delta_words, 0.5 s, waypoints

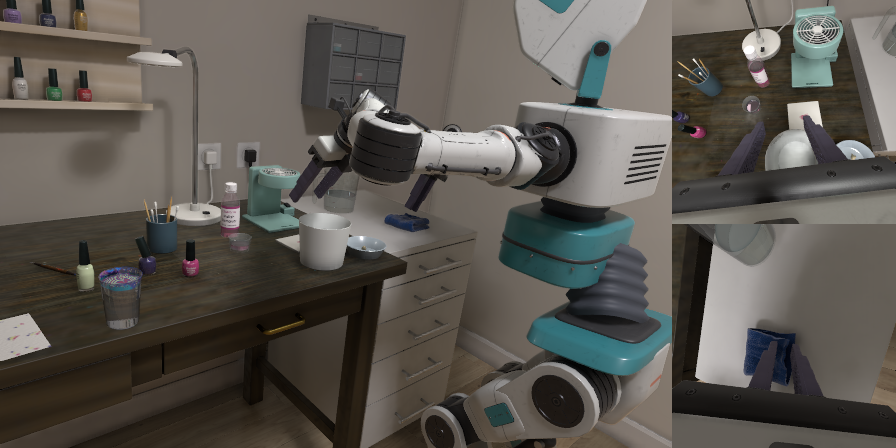R 289 411 1510, -38 92 -12, 68 37 64, 24. L -37 282 1062, -44 80 40, 68 1 73, 66. Camera 438, 3 31 95, 100 -10 0

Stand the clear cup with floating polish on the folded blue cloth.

R down 26 away 13 tipaway 6 tipright 7 L left 65 up 5 near 135 tipaway 1 ccw 12 tipleft 3 open 27
